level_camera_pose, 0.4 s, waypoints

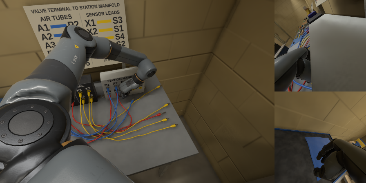R 541 334 -94, -1 100 0, 83 1 -55, 23, tips 17 27 123, 25 66 124, 6 66 125, -13 40 67. L -70 593 508, -9 99 7, 93 6 36, 0, tips 16 -43 123, 24 -52 125, 6 -52 124, -13 -41 64. Base. Head 35 48. Camera 650, 0 74 67, 100 0 0
R635583226499600500583501445023t500500500i500500500m500500500r500500500 L483648377491599507593506536000t500500500i500500500m500500500r500500500 B500500500 E500500

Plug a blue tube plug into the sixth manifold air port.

R635584226499600500583501445022m500501500 L484649376492599508596505529009t501511500i501489500m500489501r500500502 B500500499
